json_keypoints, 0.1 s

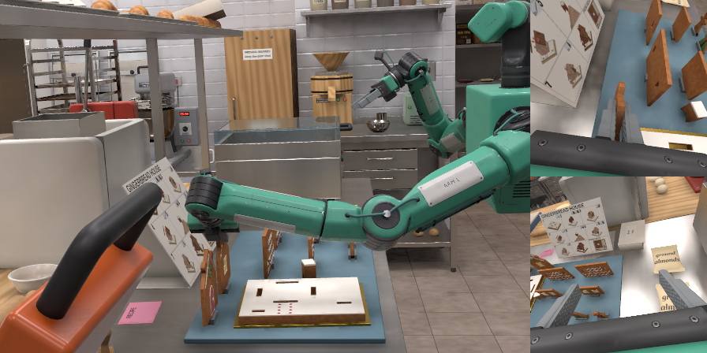R 437 -370 383, 82 21 -53, 16 -98 -13, 110. L 780 265 145, 0 -77 -63, -100 0 0, 9. Base. Camera 493 1798 582, 11 -98 -19, -99 -11 -5
{"right": {"points": [338.7, -394.7, 446.6, 426.9, -306.3, 391.6, 447.7, -433.4, 374.2]}, "left": {"points": [780.6, 357.7, 220.7, 765.9, 264.8, 144.7, 794.5, 264.7, 144.7]}, "base": [0.0, 0.0, 0.000]}

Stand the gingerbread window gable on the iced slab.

{"right": {"points": [338.7, -394.6, 446.5, 426.9, -306.2, 391.5, 447.8, -433.3, 374.3]}, "left": {"points": [780.2, 358.5, 222.6, 769.9, 265.6, 146.7, 789.9, 265.5, 146.7]}}
